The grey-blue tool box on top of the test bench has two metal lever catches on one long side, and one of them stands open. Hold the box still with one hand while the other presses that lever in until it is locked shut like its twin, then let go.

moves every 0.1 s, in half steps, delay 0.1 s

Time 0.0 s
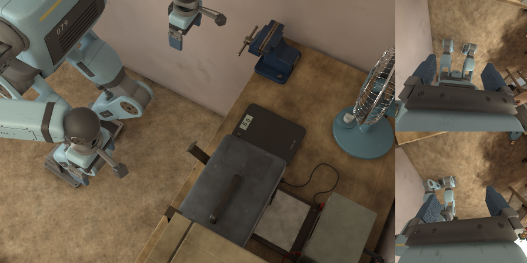C563 R451762361500600500450500413094e352716374 L505773468500600500450500413094e532743563

hold
R500504500 L500504500
R500516500e500516500 L500516500e500516500
R500532500e500534500 L500532500e500534500
R501546498e500544500 L500546500e500544500
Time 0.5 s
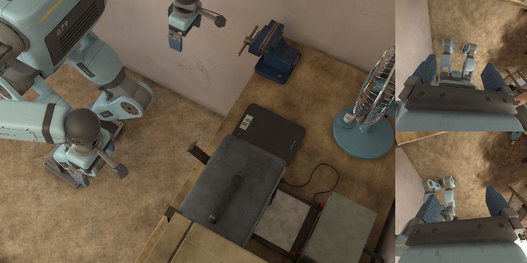C563 R451765361500600500450500413094e352718374 L504776469500600500450500413094e532744563

R501554498e501546498 L503552499e502548501
R500550500e501544498 L500550500e502546501
R500542500e500540500 L500542500e500540500
R499538502e500540500 L500538500e500540500
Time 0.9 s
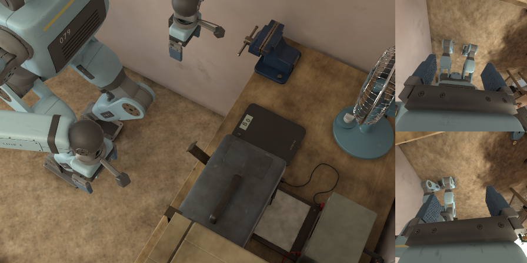C563 R451776361500600500450500413094e352727373 L505787468500600500450500413094e532755564

R500538500e500540500 L500538500e500540500
R500540500e500540500 L500540500e500540500
R500538500e500540500 L500538500e500538500
R500528500e499536502 L500528500e498534499
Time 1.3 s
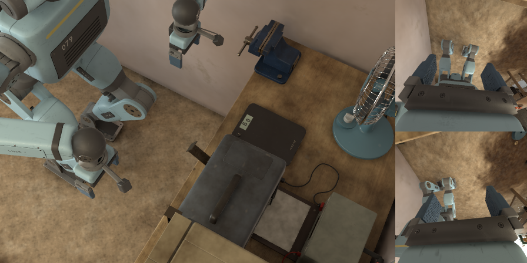C563 R451785361500600500450500413094e352736373 L505796468500600500450500413094e532763563

R500512500e501522504 Le498518499
hold
hold
hold
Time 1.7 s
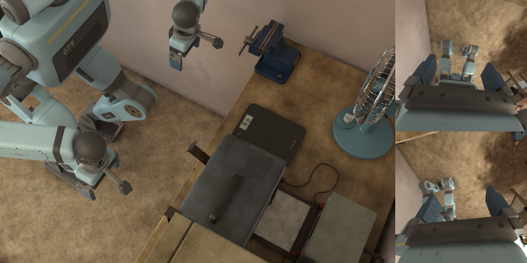C563 R451787361500600500450500413094e352741374 L505798468500600500450500413094e532768563

hold
R509516511496500492500 L510504482497502497500
R520532523490502484500 L521506461494504492500
R527546534486502479500 L529506442491506489500
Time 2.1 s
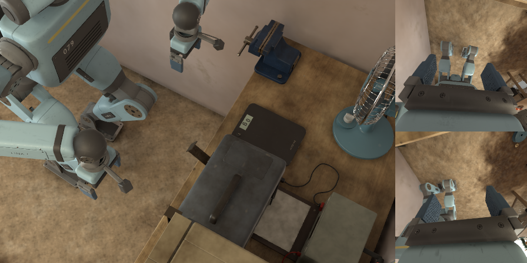C563 R452789363504600498450500414094e351742374 L506799466502600498449500414094e532768563

R531556540481502475500 L537508432490506486500
R534558543480502472500 L540510429488506486500
R537556542482502471500 L540510429488506486500e489500456
R537556542482502471500 L540508429488506486500e487498456
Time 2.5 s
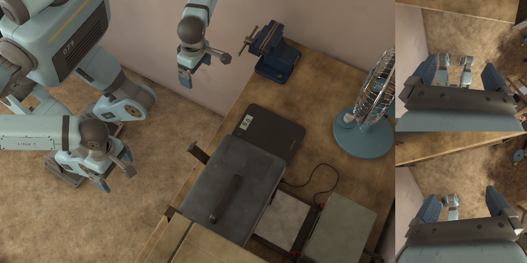C563 R460801372523596483448498415094e350742374 L514800451511599491445498416094e530769553

R537556542482502471500 L539508426488508486500e487504456
R536556543482502473500e533502496 L540510429488508486500
R536556543482502473500e539524477 L542510430488506486500
R538556540480502470500e549528474 L541510427488506486500
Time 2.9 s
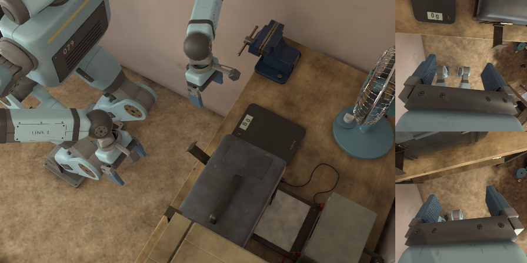C563 R468814381542586470446497416094e356740374 L523802436521596482441497420094e527770543

R538556540480502470500e559532473 L539510426489508484500
R539554542482502471500e570542472 L540510429489508484500
R541554541482502471500e580542476 L542512430488508486500
R542554539482502471500e587556474 L542514430488508486500
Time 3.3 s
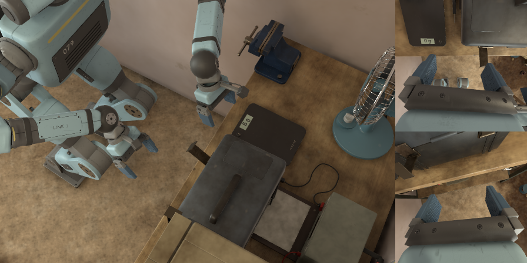C563 R476826390558569457444497418094e369747369 L532804420530591472436498423094e524772533

R543552537480502470500e593564478 L544514430486506485500
R544552533480502470500 L544516430486506485500
R547548530482502473500 L542518436488506486500
R544536521486502479500 L536518453491506489500
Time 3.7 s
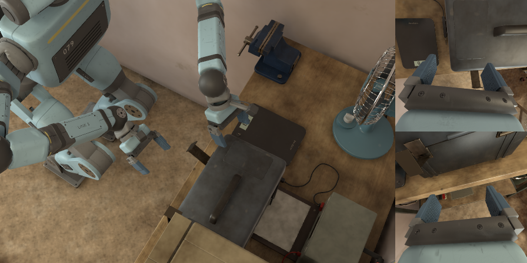C563 R486838398570549447441497419094e390759365 L541807404538585463432498427094e519777522

R534522507489500484500 L527516469492504491500
R519508500 L514508483496502494500
R504502501499500497500
hold
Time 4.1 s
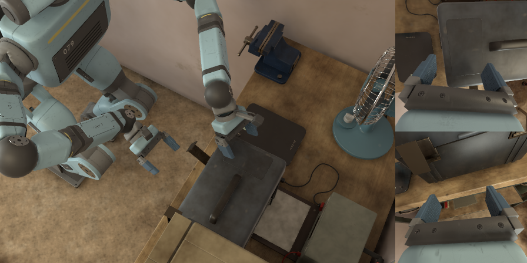C563 R492842400574538444441498420094e403765367 L546810398541581458430499429094e517782517

hold
hold
hold
R501500498
R499500497 L500500500
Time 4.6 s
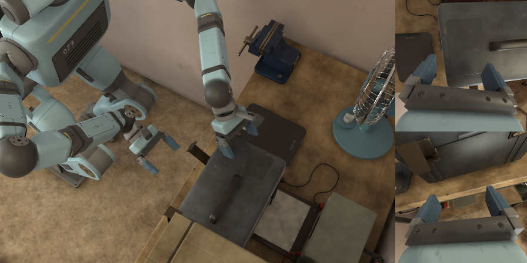C563 R492842400574538444440498420094e403765367 L546810398541581458430499429094e517782517

hold
hold
hold
L500504500
L501520498
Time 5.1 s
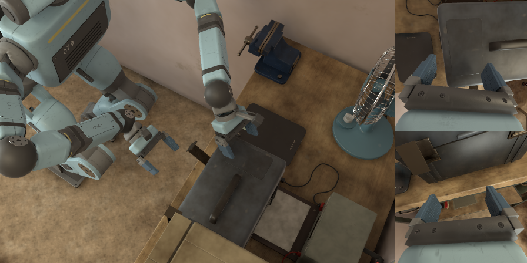C563 R492842399574538444440498420094e402765366 L546810398541581458430499429094e517782517

L504536495
L504540495
L501534498
L502532501
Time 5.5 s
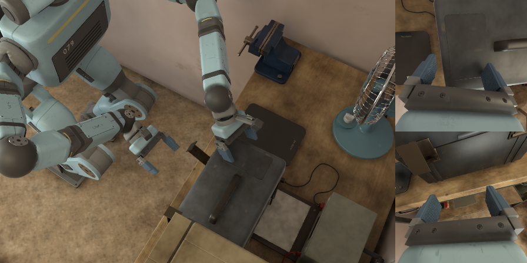C563 R492842400574538444440498420094e403765366 L546816398541581457430498429094e517785517

R503504497 L504538499
L509538499
hold
hold
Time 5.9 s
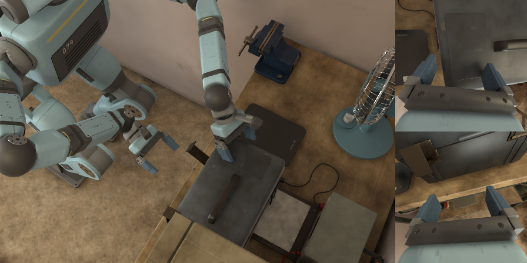C563 R491842400574537444440498420094e403765366 L546816398540580455430494429094e519786518

hold
R528498484 L507538498510502495500
R552492471 L507542498
R556486470 L509546499
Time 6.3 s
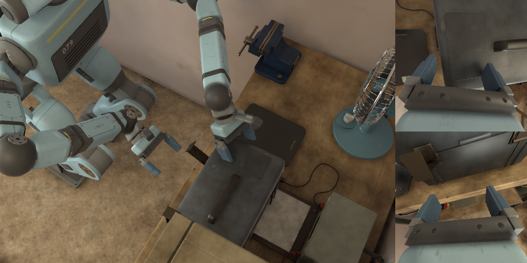C563 R495841398574537444440498420094e403765367 L545816398539580454430493429094e519786518

R549476474 L509548497
R538462479 L511550497
R533456481 L511552497
R534460480 L511554497
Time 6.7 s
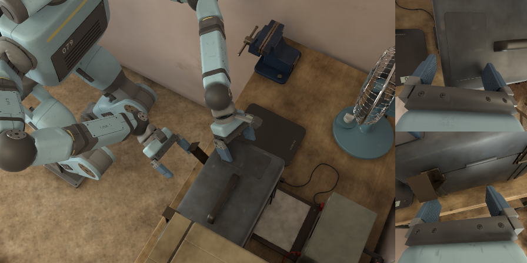C563 R504833393574537444440498420094e403763368 L545816398538579453430492429094e519787518

R537472478
R539482477
R537492478e504504499
R532498481e504512495
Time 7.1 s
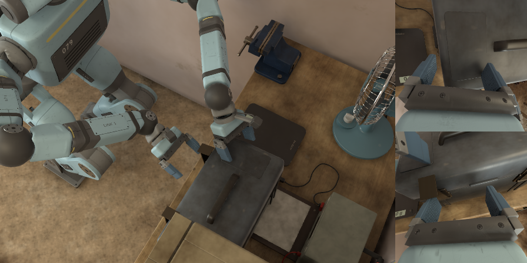C563 R511826389574537444440497420094e403759370 L545816398538579452430491429094e520787519

R527504482e504512495
R527504482e505510497 L509554497
R525504481e507510498
R526506479e509510499
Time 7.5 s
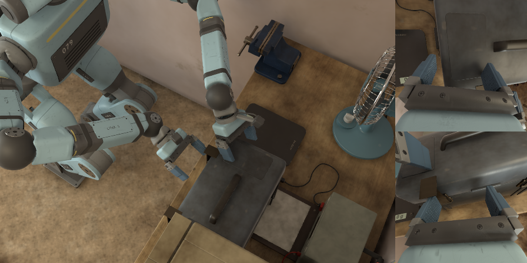C563 R514825388575537445442497419094e404761369 L547816398539579452431491428094e520787518

R527508475e510506501
Re512508502 L501556496
hold
R523508474502510501500
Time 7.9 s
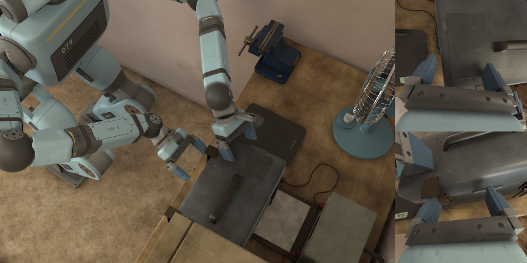C563 R515825388576537447444497417094e403763368 L546816398540578453432491427094e519787518

hold
R520510477
R504512489 L501554496
R480514504 L499546496
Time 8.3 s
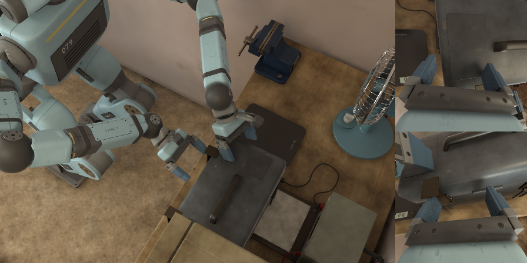C563 R515825388577537448444497417094e403763367 L546816398540578453432491427094e520787518

R453514520 L499522496
R432508533 L503494499
R422502533 L493458508e487458496
R415496533 L479424520
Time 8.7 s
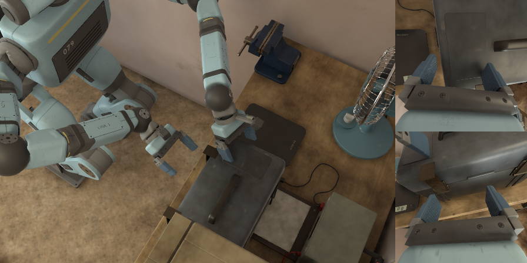C563 R504827393574538445441498419094e399762366 L546815398539581456430495429094e519786518

R418488532 L467416537
R431492526 L464432547
R453498516 L471454543
R467498510 L476472534
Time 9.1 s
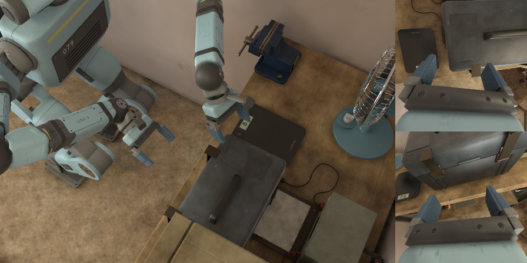C563 R487825399574538445441498419094e390760364 L539798406541581457430498429094e519775524

R482498505 L486486518
hold
hold
hold
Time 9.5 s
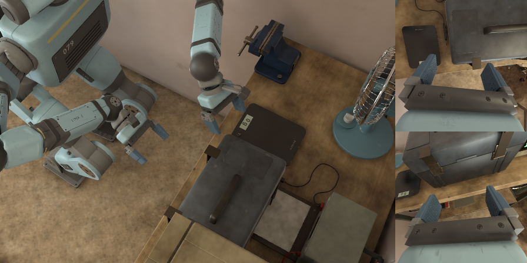C563 R484824400574538444441498420094e387760364 L536796410541581458430498429094e521772528

hold
hold
hold
R501502503
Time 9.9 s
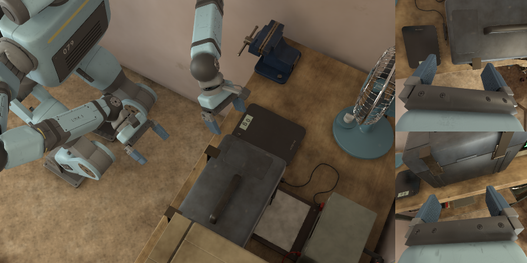C563 R484824400574538444441498420094e387760364 L536796410541581458430498429094e521772528

hold
hold
hold
hold
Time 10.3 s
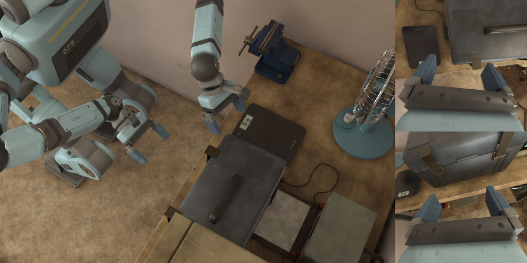C563 R484824400574538444441498420094e387760364 L536796409541581458430498429094e521773528

hold
hold
hold
hold
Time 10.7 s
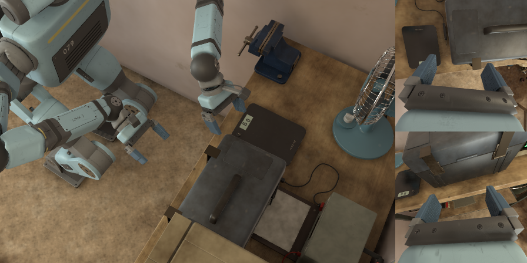C563 R484824400574538444441498420094e387760364 L536796409541581458430498429094e521773528

hold
hold
hold
hold
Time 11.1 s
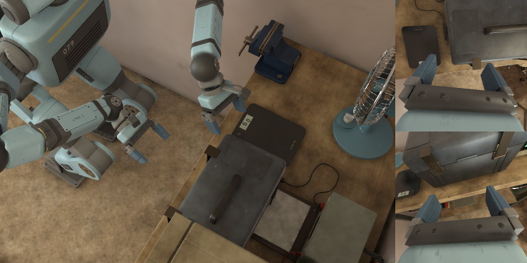C563 R484824400574538444441498420094e387760364 L536796409541581458430498429094e521773528

done
